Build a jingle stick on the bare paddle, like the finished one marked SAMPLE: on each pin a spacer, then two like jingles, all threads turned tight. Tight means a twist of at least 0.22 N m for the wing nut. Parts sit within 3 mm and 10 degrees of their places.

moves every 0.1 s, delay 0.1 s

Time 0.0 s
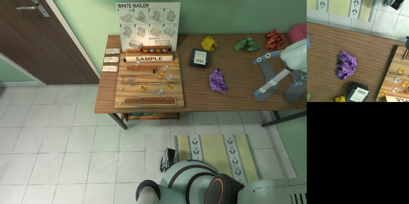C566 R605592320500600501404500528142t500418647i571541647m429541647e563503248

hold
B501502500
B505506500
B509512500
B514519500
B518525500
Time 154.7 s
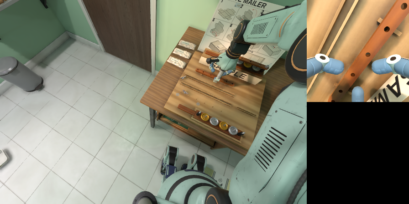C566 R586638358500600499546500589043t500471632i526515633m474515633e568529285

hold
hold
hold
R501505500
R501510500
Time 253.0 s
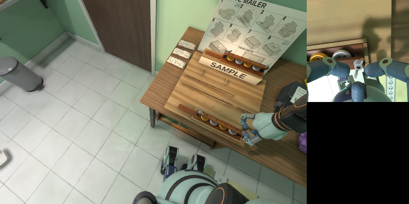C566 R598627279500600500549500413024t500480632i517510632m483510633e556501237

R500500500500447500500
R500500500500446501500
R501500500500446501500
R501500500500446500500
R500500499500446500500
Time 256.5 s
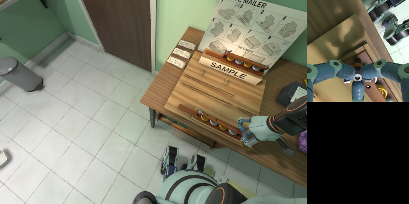C566 R598633279500600500402500517011t500488633i512505633m486508633e560502241

R499500501500553499500i494499499
R500501501500555499500i493498499
R500501501500554500500t500503499i494499496m505497497
R500501500500553500500t500506497i491497493m509494494
R501501500500555500500t500508495i488496490m512492491
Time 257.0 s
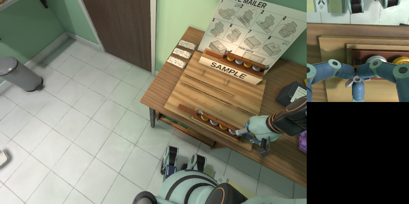C566 R598633279500600500463500593009t500487632i509501634m486509633e559502241

R501500500500554500500
R501500500500554500500i487498491
R501500500500554500500m509492493
R501499500500554500500i487499492
R501499500500554500500
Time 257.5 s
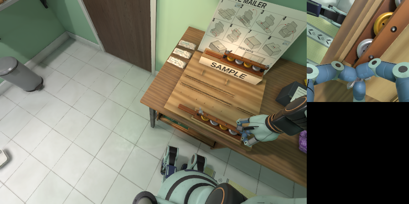C566 R598633279500600500560500580007t500490630i509500632m488509632e560502241

R501500500500555500500
R502500499500555500500
R502499499500554500500
R502499499500554500500
R502500499500553500500i487501492
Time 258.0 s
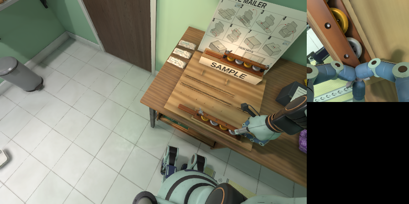C566 R598633279500600500600500498007t500489631i509499632m488508632e560502241

R501500499500554499500
R501500499500555499500
R501500499500554500500
R501500499500554500500
R500500499500554500500
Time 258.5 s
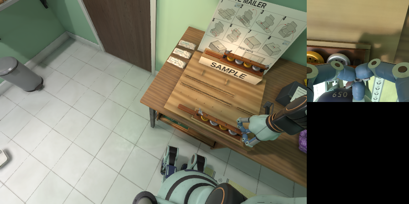C566 R598633279500600500541500409007t500489630i509500632m488509632e560502241

R500500499500554500500
R500500499499554499500
R500500500499549499500t500503498i490500494m507494495
R499499500500524500500t500501499i496500498m503498498
R499499500500499500500t500499500i501501500m499500500
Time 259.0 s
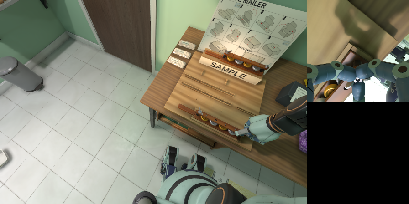C566 R598634279500600500451500413007t500489631i509500632m487509632e560502241

R500499500500493500500t500497500i503502500m497501500
R500498500t500495500i504503500m496502500
R500489500t500492501i509509500m494503500
R500481500500496500500t500494501i509510499m497501500
R500486499500478500500t500497501i508509499m500499500
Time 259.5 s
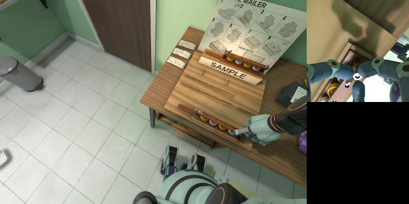C566 R598630279500600500457500410021t500482631i516505633m482512632e557501238

R500496500500459500500t500499501i502504500
R500500501500450500500i498500501m501499500
R500500500500449500500
R500500500500449500500
R500500500500449501500
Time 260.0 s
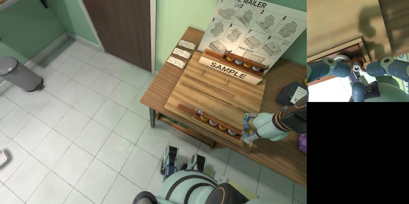C566 R598628279500600500536500407024t500480632i518510633m483510632e556501237

R500500500500449501500
R500500500500450500500
R500500500500449500500
R500500500500449501500
R500500500500449501500
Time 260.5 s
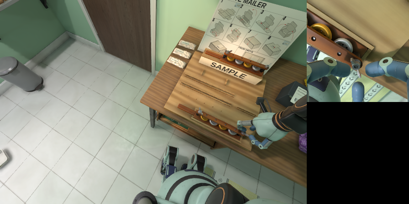C566 R598628279500600500598500478024t500480632i518510633m483510632e556501237

R500500500501449500500
R500500500501448500500
R500500500500448500500
R500500500500449500500
R500500500500449500500
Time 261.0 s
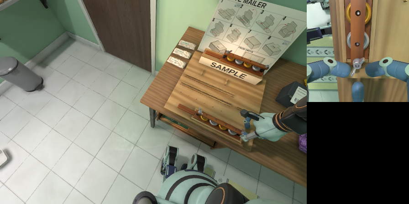C566 R598628279500600500572500569024t500480632i518510633m483510632e556501237

R500500500500450500500
R500500500500449500500
R500500500499449500500
R500500500499449500500
R500500500500449501500
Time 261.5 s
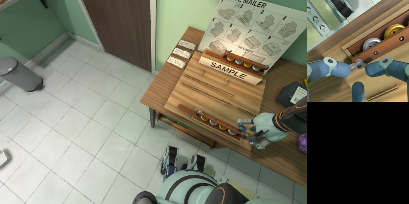C566 R598628279500600500493500600024t500480632i518510633m483510632e556501237

R500500500500453501500
R500500500500471500500
hold
R500500500500499500500
hold
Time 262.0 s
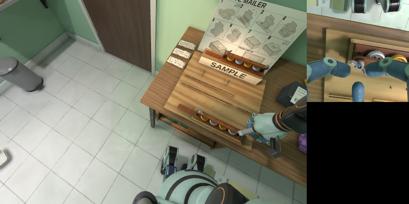C566 R598628279500600500434500575024t500480632i518510633m483510632e556501237

R500500500500499500500
R500500500500494500500
R500501500500490500500
R499501500500488500500
R499501500500487500500
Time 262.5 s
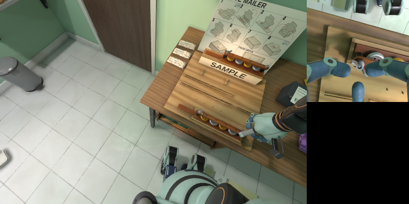C566 R598628279500600500426500567024t500480632i518510633m483510632e556501237

R499501500500486500500
R499502500500488500500
R500507500500493500500
R500513500t500505500i495498500m504497500
R500513500
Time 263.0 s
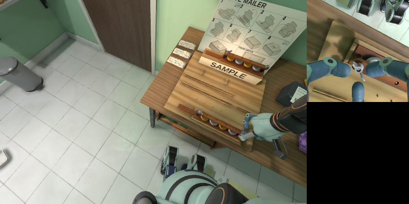C566 R598631279500600500414500552022t500481632i517510633m484510632e558502240

R500508501t500504500i495498500m504497500
R500504500t500504500i496497500m504498500
R500501500500503500500t500504500i496497500m504498500
R500500500500522500500t500504500i500499500m500501500
R500500499500541500500t500505500i500500499m499501500
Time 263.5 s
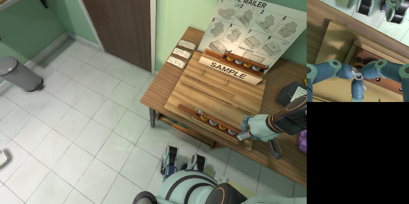C566 R598633279500600500418500557011t500487633i512507634m488507633e560502241

R500500499500550500500
R499501500500551499500t500506499
R499501500500552499500t500506499
R499500500500552500500t500502498m501499499
R499500500500552500500t500504497i495496497m505497497
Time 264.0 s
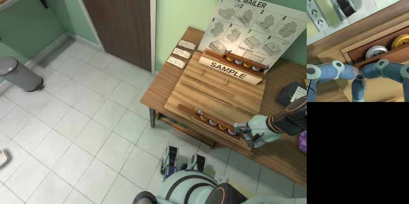C566 R598633279500600500498500600011t500491634i513508633m487508633e560502241

R499501500500552500500t500506494i491494493m509495494
R499501500500551500500t500509493i488493491m510494492
R500500500500552500500m509495494
R500500500500551500500i488494492
R500500500500551500500
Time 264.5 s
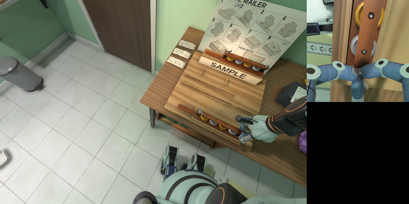C566 R598633278500600500587500549008t500491632i513507632m490506631e560502241

R499500500499552500500t500508495
R499500500499553500500
R500500500500552500500
R500500500500552499500
R500500500500552499500
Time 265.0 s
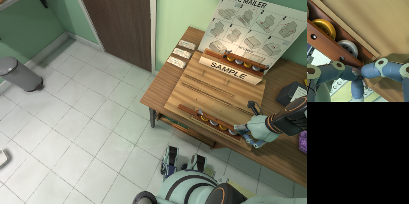C566 R597634279500600500593500463007t500491633i513507632m490505631e560502241

R501500500500551500500
R501500500500552500500
R501500499500552500500
R501500499500552500500
R501500499500551500500
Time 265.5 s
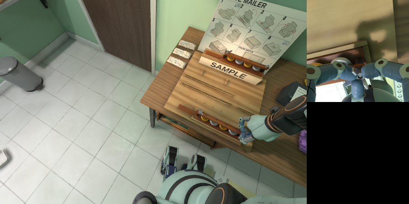C566 R597633279500600500511500401007t500491633i513507632m490505631e560502241

R501500499500551500500
R500500499500547500500t500506496i490496494m506497495
R500500499500523500500t500502499i496499498m502499499
R500500499500499500500t500499500i501500500m499500500
R500500499500493500500t500496500i503502500m497501500
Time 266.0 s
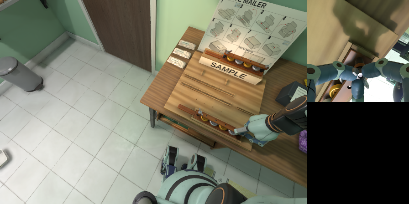C566 R598633279500600500454500411008t500491633i514507633m490506632e560502241

R500499499t500495500i504502500m495503500
R500489500t500489500i506505500m493505501
R500481500500496500500i502502500m497502501
R500486500500478500500t500495500i498500500
R500495500500459500500t500501500
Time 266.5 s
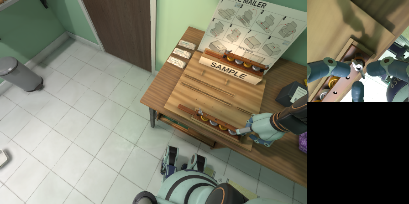C566 R598628279500600501465500406025t500479633i519511633m484509632e557501238

R499500500500451500500
R499500500500449500500t500502500
R499500500500448500500
R499500500500449500500
R499500499500449501500
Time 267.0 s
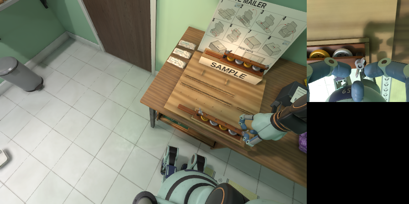C566 R597628279500600500563500422021t500481633i516509633m484509632e556501237

R500500499500448501500
R500500500500450500500
R499500500500450500500
R499500500500449500500
R499500500500448501500
